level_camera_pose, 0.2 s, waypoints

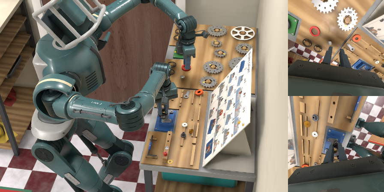R 9 1342 1396, 0 100 0, -95 0 -31, 15. L 121 1315 1657, -1 100 0, 16 0 -99, 24. Base. Camera 1428, -3 67 74, 100 5 0
R502836599500600500405500469015 L530829664499600500516500401024 B500500500

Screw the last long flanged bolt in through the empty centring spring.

R502836599500600500431500428015
